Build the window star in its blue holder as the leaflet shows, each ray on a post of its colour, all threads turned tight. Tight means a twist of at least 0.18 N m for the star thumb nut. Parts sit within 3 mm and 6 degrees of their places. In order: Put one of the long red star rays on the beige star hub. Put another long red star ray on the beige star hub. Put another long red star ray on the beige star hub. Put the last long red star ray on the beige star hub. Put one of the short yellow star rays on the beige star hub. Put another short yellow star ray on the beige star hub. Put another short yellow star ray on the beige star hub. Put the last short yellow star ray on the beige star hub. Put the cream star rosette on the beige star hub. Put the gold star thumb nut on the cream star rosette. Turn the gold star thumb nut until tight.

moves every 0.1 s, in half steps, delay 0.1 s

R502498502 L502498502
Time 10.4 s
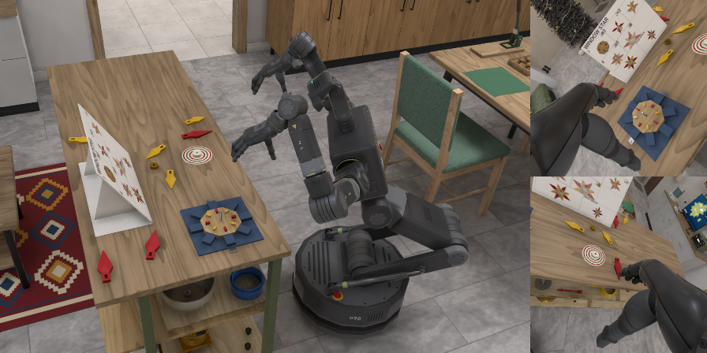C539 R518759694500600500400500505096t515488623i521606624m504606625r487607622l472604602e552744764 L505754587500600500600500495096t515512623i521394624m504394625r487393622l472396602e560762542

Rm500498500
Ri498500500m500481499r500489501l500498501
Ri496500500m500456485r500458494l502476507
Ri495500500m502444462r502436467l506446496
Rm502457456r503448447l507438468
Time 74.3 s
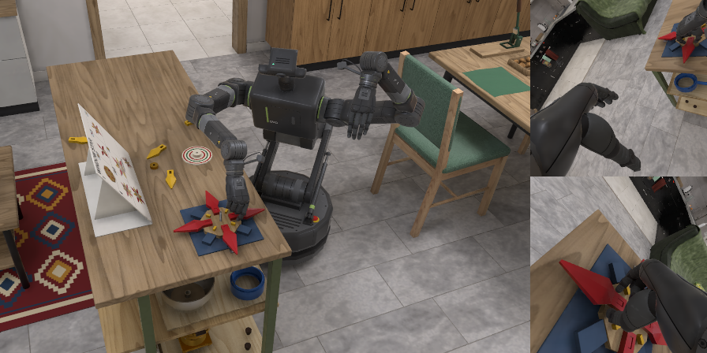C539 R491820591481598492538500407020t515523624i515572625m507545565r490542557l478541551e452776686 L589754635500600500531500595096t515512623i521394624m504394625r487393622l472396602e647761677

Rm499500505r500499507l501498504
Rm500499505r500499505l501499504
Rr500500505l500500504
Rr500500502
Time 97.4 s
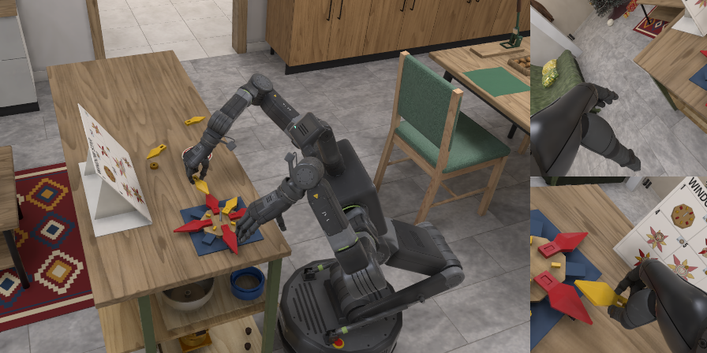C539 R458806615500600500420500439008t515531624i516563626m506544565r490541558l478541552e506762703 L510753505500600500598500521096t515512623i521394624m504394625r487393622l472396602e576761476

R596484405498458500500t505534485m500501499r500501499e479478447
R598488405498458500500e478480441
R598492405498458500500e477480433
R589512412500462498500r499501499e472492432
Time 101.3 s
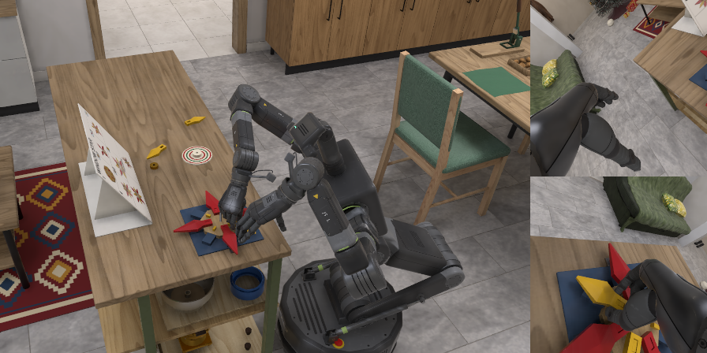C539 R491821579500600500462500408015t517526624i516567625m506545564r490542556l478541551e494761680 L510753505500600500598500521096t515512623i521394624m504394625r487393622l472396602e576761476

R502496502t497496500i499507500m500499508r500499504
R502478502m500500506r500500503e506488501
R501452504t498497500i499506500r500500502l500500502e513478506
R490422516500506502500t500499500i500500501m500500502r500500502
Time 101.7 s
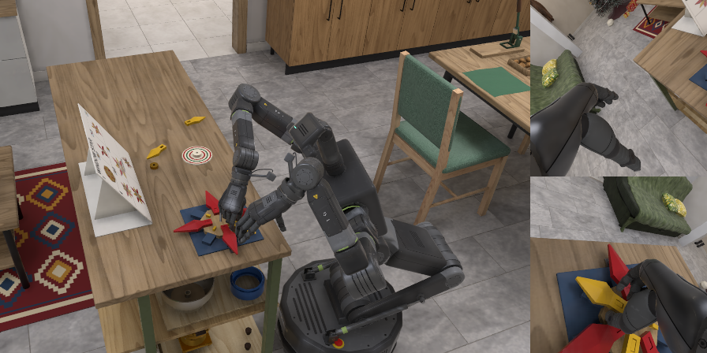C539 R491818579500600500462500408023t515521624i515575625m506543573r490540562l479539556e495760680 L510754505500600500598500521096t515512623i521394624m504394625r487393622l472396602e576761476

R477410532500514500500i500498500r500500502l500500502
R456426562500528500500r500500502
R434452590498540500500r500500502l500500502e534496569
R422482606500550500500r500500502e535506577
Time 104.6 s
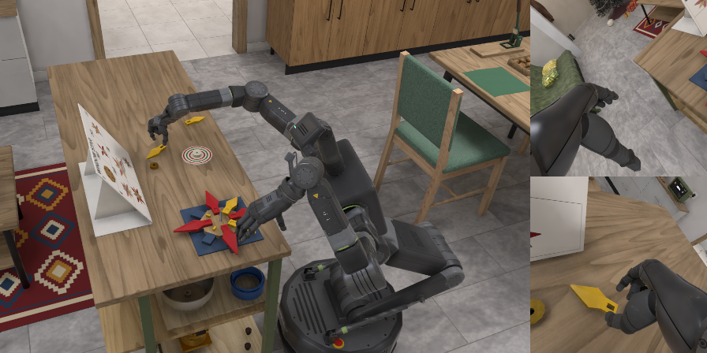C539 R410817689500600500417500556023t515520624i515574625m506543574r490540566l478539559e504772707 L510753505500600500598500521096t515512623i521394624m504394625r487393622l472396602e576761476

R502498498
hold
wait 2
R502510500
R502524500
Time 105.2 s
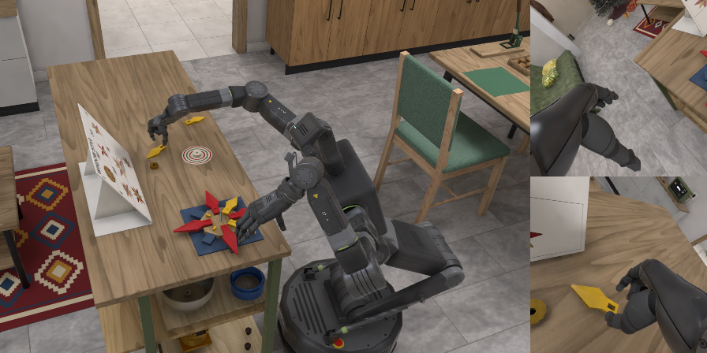C539 R410817689500600500417500556023t515520624i515574625m506543574r490540566l478539559e504772707 L510753505500600500598500521096t515512623i521394624m504394625r487393622l472396602e576761476

R502534500
R502534500t500503500i500498500
R502526500t500505500i500496500
R502516500i500496500
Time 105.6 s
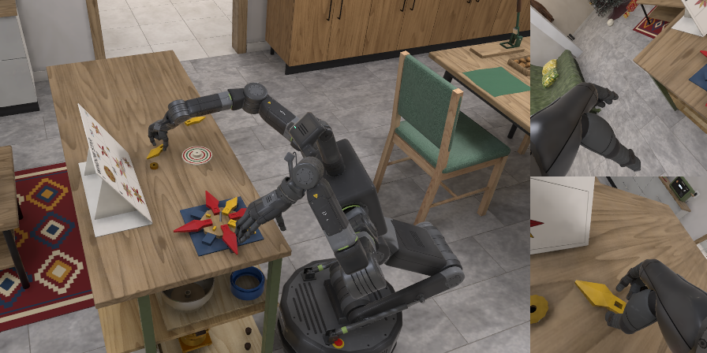C539 R410824688500600500417500556022t515521624i515573625m506543574r490540566l478539559e504775708 L510753505500600500598500521096t515512623i521394624m504394625r487393622l472396602e576761476

Rt500505500i500496500
R502502500t500504500i500496500
Rt500504500i500496500
Rt500504500i500496500
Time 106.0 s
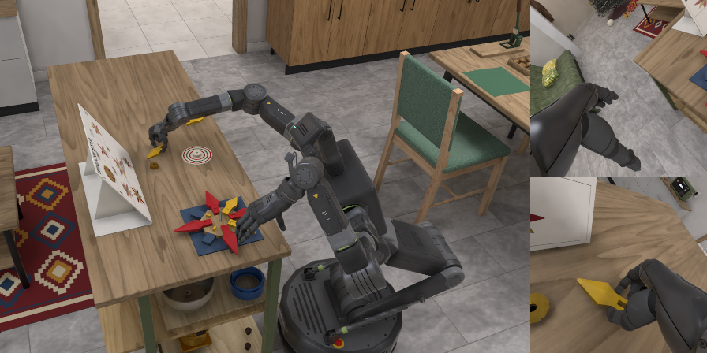C539 R410825688500600500417500556014t515527624i515568625m506543574r490540566l478539559e504776708 L510753505500600500598500521096t515512623i521394624m504394625r487393622l472396602e576761476

Rt500504500i500496500
Rt500504500i500495500
Rt501505499i501494499
R502488500t502518494i503482494m500500498r500500498l501500498
R502468500t503530487i505471487m500500497r500500497e501484492
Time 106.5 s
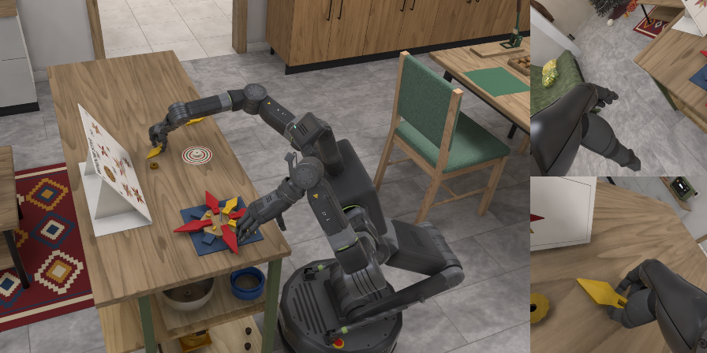C539 R410825688500600500417500556009t515530625i515565626m506543574r490540566l478539559e504776708 L510753505500600500598500521096t515512623i521394624m504394625r487393622l472396602e576761476

R508442489t504533485i506468485m500500497l501501497
R519422470t504534485i505467485m500500497r500500497
R535424442500496500500i505467484m500500497r500500497l501500498
R548442413500494500500m500500497l500500498e506466487
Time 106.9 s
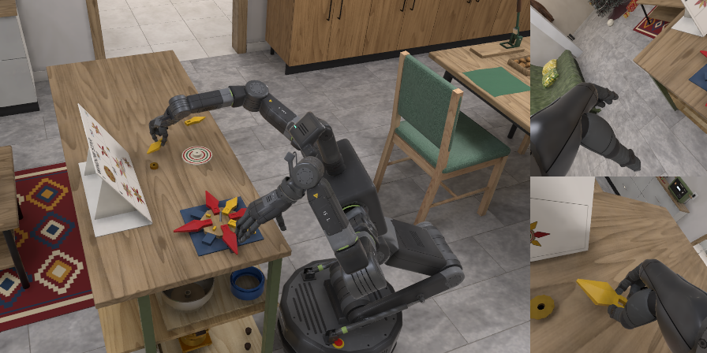C539 R412814685500600500417500556007t515532624i515564625m507543570r490540562l479540556e504772707 L510753505500600500598500521096t515512623i521394624m504394625r487393622l472396602e576761476

R559466393502494500500m500500497r500500497l500500498e501470482
R566480382502494500500e496470474
R568488381500494498500m500500497r500501497l500501498e491474469
R568488381498494498500e490470461
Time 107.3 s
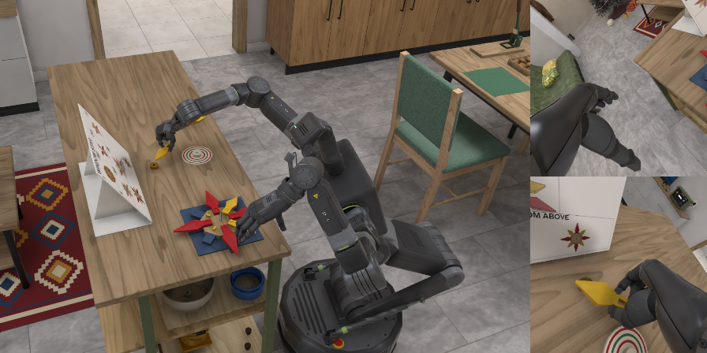C539 R423808664499600501415499553007t515532624i516564625m507544567r490540559l479540554e505765704 L510753505500600500598500521096t515512623i521394624m504394625r487393622l472396602e576761476

R568488383500494498500m500500497l500501498
R566490384500494500500t505533485m500501498r500501498l500501498
R566488382500494500500
R568490381500494498500e483470432
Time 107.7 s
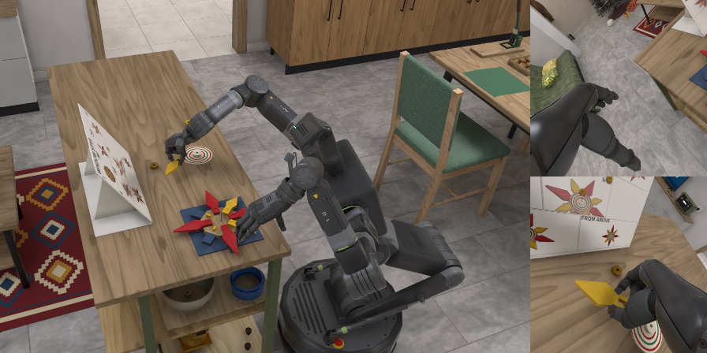C539 R436806640499600501413499549007t515532624i516564625m507544564r490541557l478541551e502760696 L510753505500600500598500521096t515512623i521394624m504394625r487393622l472396602e576761476

R568488381500494498500m500501499r499502499e483470424
R566488384498494500500e487470419
R566490386498494500500e488476415
R566490386500494498500e491478408
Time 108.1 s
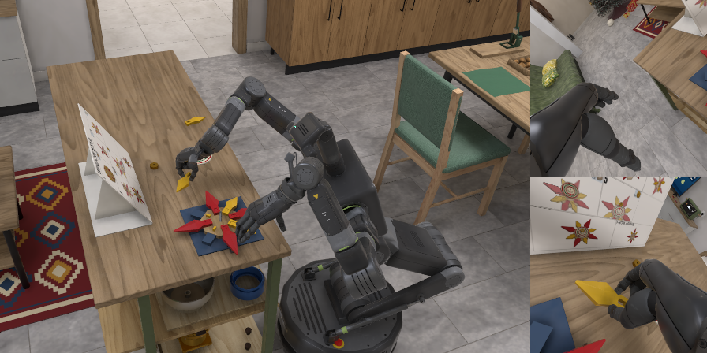C539 R448804616499600500411499546008t515532624i516564625m507545563r490543556l478542551e499754682 L510753505500600500598500521096t515512623i521394624m504394625r487393622l472396602e576761476

R566490384500494498500e494482402
R566490384500494500500e500484399
R566492384498492500500e505486396
R566496386e511490395
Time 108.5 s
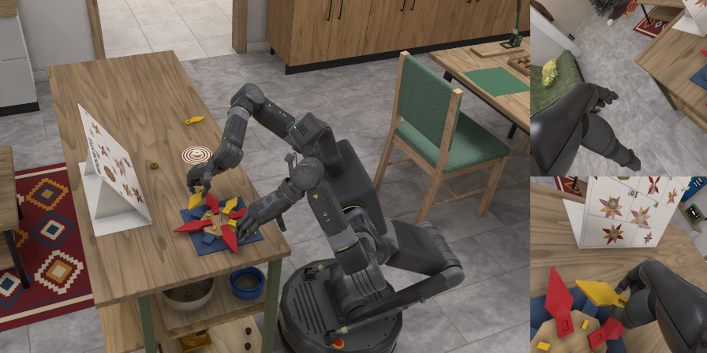C539 R461803593500600501409499542008t515532624i516564625m507545563r490543556l478542551e498750663 L510753505500600500598500521096t515512623i521394624m504394625r487393622l472396602e576761476

R560514397498494500500
R549544415500494500500
R533560442
R518560473
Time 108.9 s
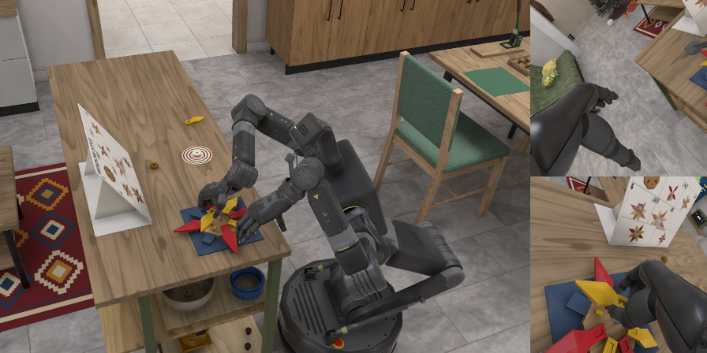C539 R471808573500600501408499538008t515532624i516564625m507545563r490543556l478542551e499749644 L510753505500600500598500521096t515512623i521394624m504394625r487393622l472396602e576761476

R507542495t506533485
hold
hold
hold
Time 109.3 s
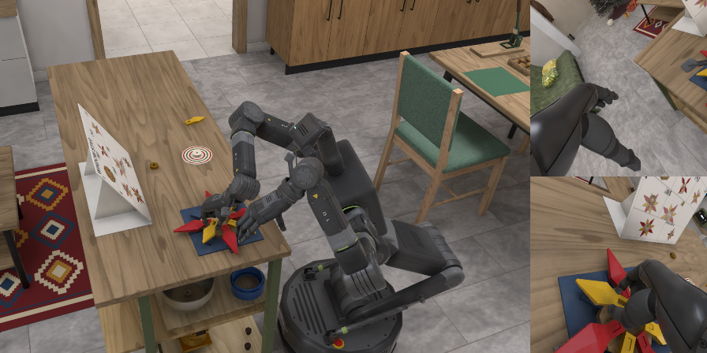C539 R473816571500600501408499538008t516532624i516564625m507545563r490543556l478542551e497754639 L510753505500600500598500521096t515512623i521394624m504394625r487393622l472396602e576761476

R500498502
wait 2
R501498504
R501498506
hold
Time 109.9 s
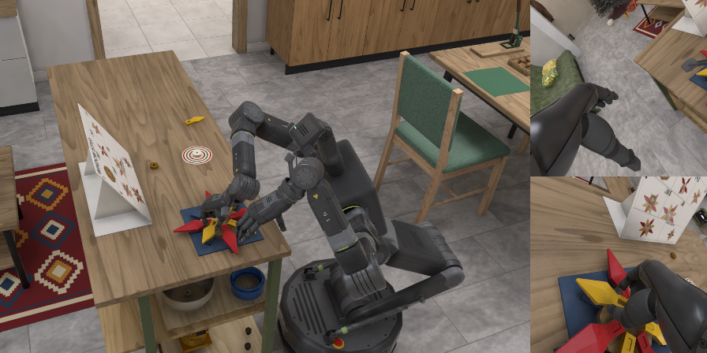C539 R472816571500600500408500538008t516532624i516564625m507545563r490543556l478542551e497754639 L510753505500600500598500521096t515512623i521394624m504394625r487393622l472396602e576761476

hold
hold
R502502500500504500500
R504506499498506500500
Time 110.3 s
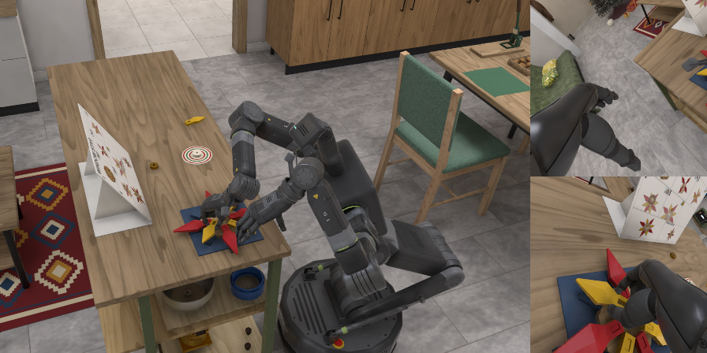C539 R472816571500600500408500538008t516532624i516564625m507545563r490543556l478542551e497754640 L510753505500600500598500521096t515512623i521394624m504394625r487393622l472396602e576761476

R504510499e502502488
R502510502500502500500
R501510504
R501512504
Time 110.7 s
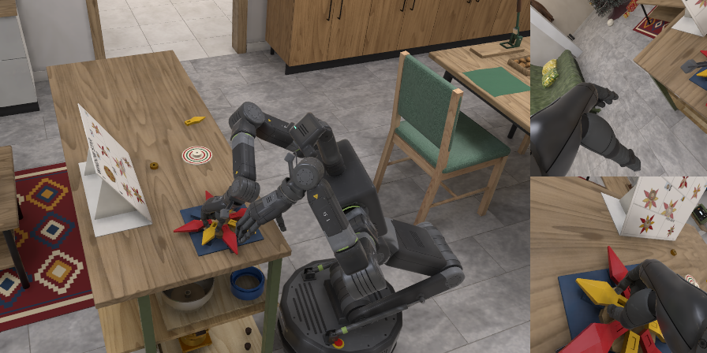C539 R473818571500600500409500541008t516532624i516564625m507545563r490543556l478542551e498754638 L510753505500600500598500521096t515512623i521394624m504394625r487393622l472396602e576761476

hold
hold
hold
hold
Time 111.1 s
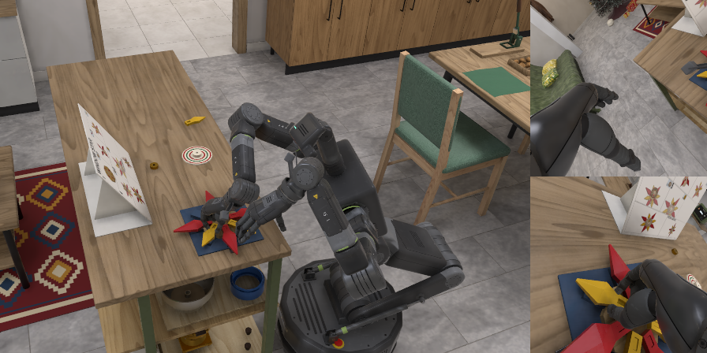C539 R473820571500600500409500541008t516532624i516564625m507545563r490543556l478542551e497755638 L510753505500600500598500521096t515512623i521394624m504394625r487393622l472396602e576761476

hold
R502498502
hold
hold
R502500502
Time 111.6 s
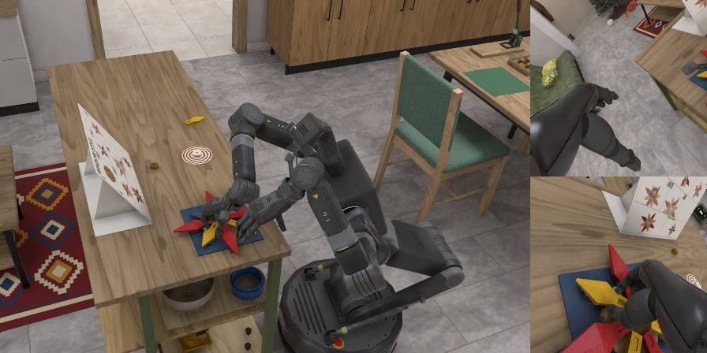C539 R473820571500600500409500541008t516532624i516564625m507545563r490543556l478542551e497755638 L510753505500600500598500521096t515512623i521394624m504394625r487393622l472396602e576761476

R502504502t503525490i503474489
Rt501509498i501491498
R502502502t500499500i497501500
R500502498498500500500t499499500i491502500
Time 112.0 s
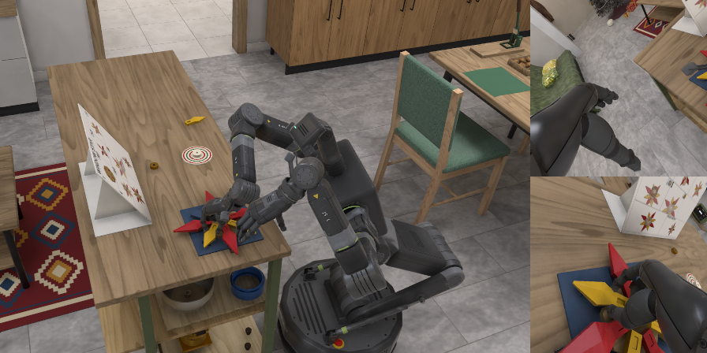C539 R473820572500600501409499541008t517531624i526563626m507545563r490543556l478542551e497755638 L511753505500600500598500521096t515512623i521394624m504394625r487393622l472396602e576761476

Rt500499500i497502500
Rt501498500i499502500
R503498504t501494500i499506500m500499502r500499501l500499501
Rt500493500i498507500m500499505r500499502
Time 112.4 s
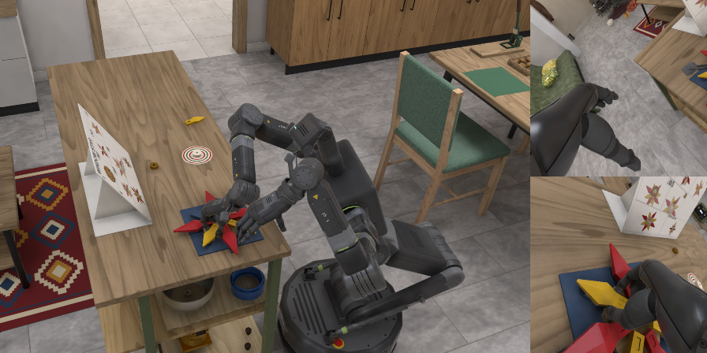C539 R473820571500600500409500541012t516529624i517566626m507545563r490543556l478542551e497755638 L510754505500600500598500521096t515512623i521394624m504394625r487393622l472396602e576761476

Rt499495500i498507500m500499506r500498506l501498505
R500494502t499499500i498505499m500500506r500499504l501499504
R500478502m500500506r500498504l501498504
R501456504t499498500i499503500m500500505r500499505l501499503
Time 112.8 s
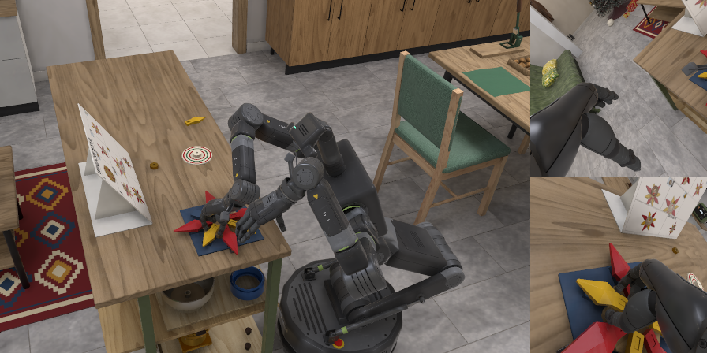C539 R473820571500600500409500541021t516523624i515574625m507544569r490541560l478540555e497755638 L510753505500600500598500521096t515512623i521394624m504394625r487393622l472396602e576761476

R498428514500502500500i500500501
R495412533i501498501m500500502r500501503e516464534
R485422571500506500500i501497500r500500502l500500501e511464565
R479448605500508500500t500499500r500500501l500500501e503474595
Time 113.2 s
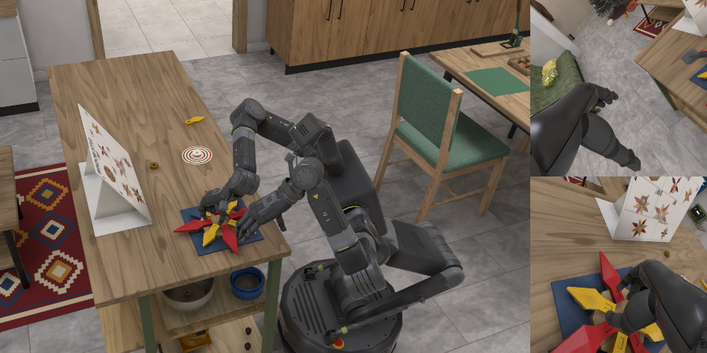C539 R472809573500600500409500542023t515521625i515575626m507544573r490540565l479539558e499750642 L510753505500600500598500521096t515512623i521394624m504394625r487393622l472396602e576761476

R472478626500510498500l500500501e496492610
R471494630500510500500l500501501e497504614
R471504630500510500500e500512611
R473504630500510500500e506516612
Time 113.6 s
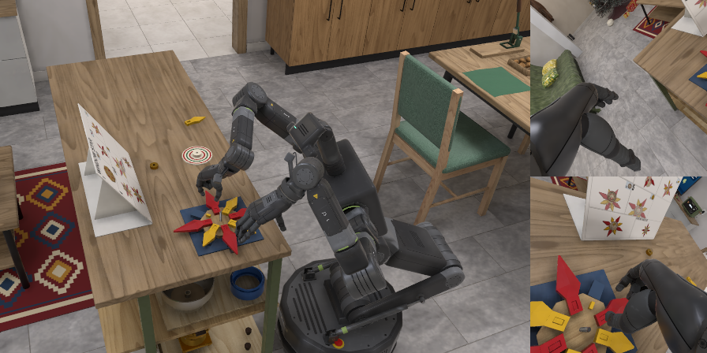C539 R467802596500600500412500547023t515520624i515573625m507544574r490540566l479539559e500747663 L510753505500600500598500521096t515512623i521394624m504394625r487393622l472396602e576761476

R471504632500510500500e514520611
R471504630502512500500e520524606
R471506632502512500500e525530603
R473506630502510500500e530534598
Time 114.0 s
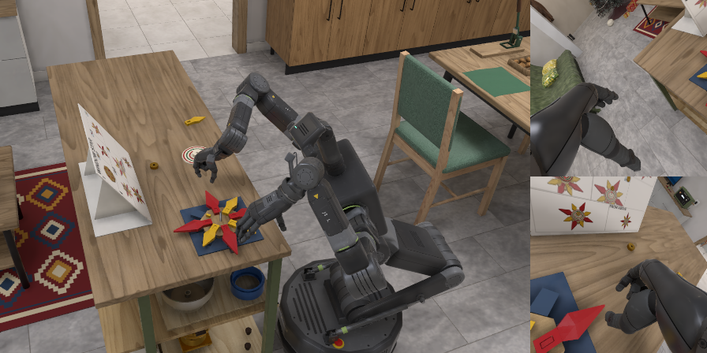C539 R462804622500600499416500554023t515520624i515573625m507544574r490540566l478539559e503751686 L510753505500600500598500521096t515512623i521394624m504394625r487393622l472396602e576761476

R471504632500510500500e534540598
R471504630500510500500e537542589
R471504632500512500500e540544583
R473506630502510500500
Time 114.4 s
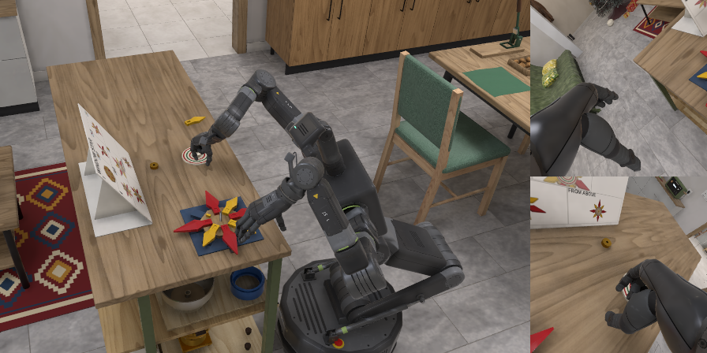C539 R456805647500600499419501559023t515520624i515573625m507544574r490540566l478539559e510758705 L510753505500600500598500521096t515512623i521394624m504394625r487393622l472396602e576761476

R471506630502510502500e536562569
R471506630502510502500
R473506630500512500500
R473504628500512500500
